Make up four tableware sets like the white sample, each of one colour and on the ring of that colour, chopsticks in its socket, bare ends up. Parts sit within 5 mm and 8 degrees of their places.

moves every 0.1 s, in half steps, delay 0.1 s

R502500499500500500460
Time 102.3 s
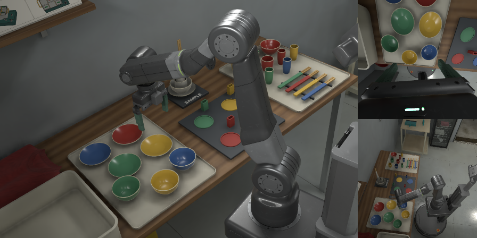C539 R455722524500600500565500576110e520622472

R500506506499502502460
R497516518495504505460
R489532534492508510460
R481548553488512518460
R477560567486514523460
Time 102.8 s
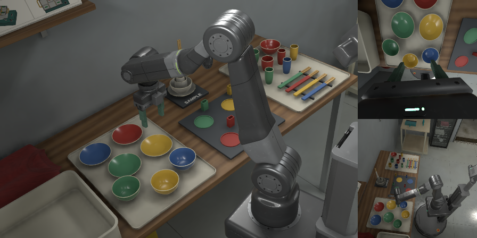C539 R452729531492600494568510572070e515624478

R477564573482516526460
R477564573483518528460
R476562571483518528467
R475560569481518528500
R476560571481518528500
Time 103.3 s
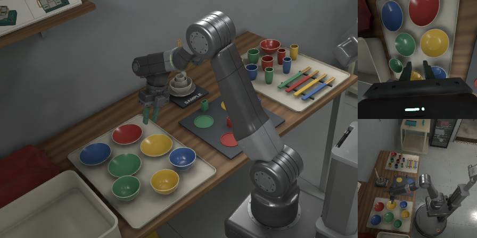C539 R445747550466592481573539557030e505635500

R478560570483518528500
R478560570483518528500
R476560571483518528500
R475562573483518528500
R477560573482518526500
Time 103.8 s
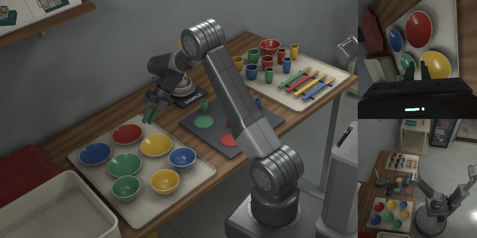C539 R439764571441576474567565536016e502653525

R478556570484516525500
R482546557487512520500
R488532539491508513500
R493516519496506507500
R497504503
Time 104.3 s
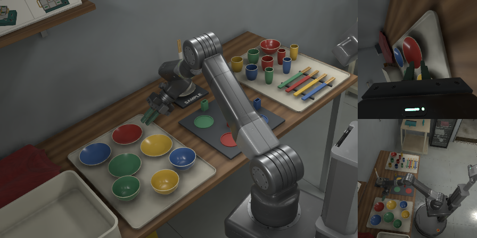C539 R434775584427563473559578521016e501670539

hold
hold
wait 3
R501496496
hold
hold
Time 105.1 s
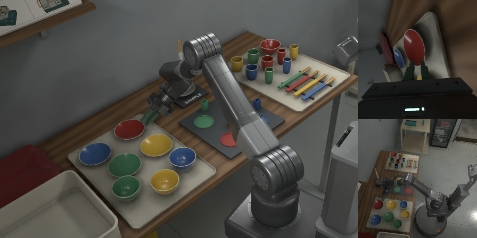C539 R434775584427563474559578521016e501669539

R500498500
R503498512
R504498524
R507498531
R506496529
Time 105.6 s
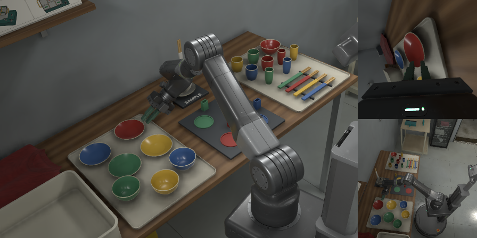C539 R435775590427563474559578521016e502672541

R504496515
hold
hold
R498508499
R493520498
R486532494
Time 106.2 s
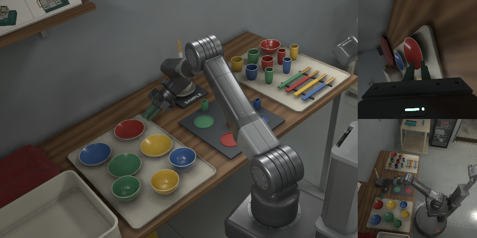C539 R435776591427563474559578521016e502675543

R479536491
R478530489
R483518490
R490506494502500499500
hold
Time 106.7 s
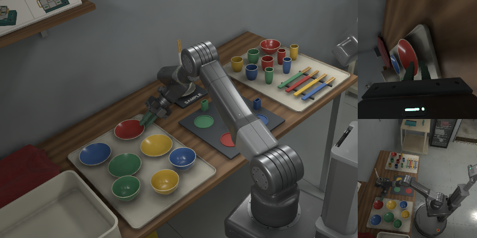C539 R430783590427563474559578521016e498679543

hold
R501498498500500500484
hold
hold
hold
hold
